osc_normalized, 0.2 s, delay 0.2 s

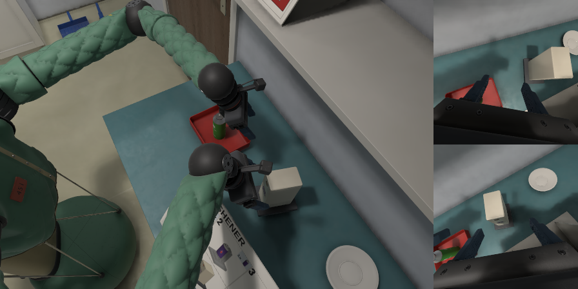R 790 -222 1046, 56 -3 -83, -5 -100 0, 98. L 833 -25 1019, 46 -14 -88, -29 -96 0, 70. Camera 625 -468 1761, 11 47 -87, 97 -24 0

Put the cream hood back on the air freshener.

[-0.016, -0.006, 0.006, 0.000, 0.000, 0.000, -0.78, 0.002, 0.000, -0.002, 0.000, 0.000, 0.000, -0.27]
